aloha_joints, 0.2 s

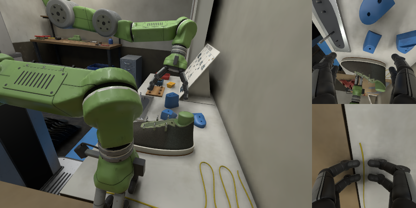R joints 3 1 52 39 36 -111 -55, 545 -220 -3, 0 0 -100, 3 100 0, 15, tips 18 -16 130, 18 16 130, -18 16 130, -18 -15 130. L joints 6 23 48 25 157 132 -50, 595 146 116, -11 -43 -90, 99 -3 -11, 126, tips 18 74 147, 18 -74 147, -18 -74 147, -18 74 147. Torso joints 733. Base. Camera 639 -397 349, -14 87 -47, 98 20 7
[0.101, 0.404, 0.840, 0.441, 2.739, 2.305, -0.865, 1.00, 0.018, 0.074, 0.147, 0.018, -0.074, 0.147, -0.018, -0.074, 0.147, -0.018, 0.074, 0.147, 0.051, 0.012, 0.907, 0.676, 0.632, -1.938, -0.959, 0.12, 0.018, -0.016, 0.130, 0.018, 0.016, 0.130, -0.018, 0.016, 0.130, -0.018, -0.015, 0.130, 0.733, 0.000, 0.000, 0.000]

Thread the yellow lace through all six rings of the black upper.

[0.101, 0.409, 0.836, 0.438, 2.740, 2.303, -0.863, 1.00, 0.018, 0.074, 0.147, 0.018, -0.074, 0.147, -0.018, -0.074, 0.147, -0.018, 0.074, 0.147, 0.051, 0.017, 0.899, 0.672, 0.629, -1.931, -0.962, 0.08, 0.018, -0.012, 0.131, 0.018, 0.013, 0.131, -0.018, 0.013, 0.131, -0.018, -0.012, 0.131, 0.732, 0.000, 0.000, 0.000]
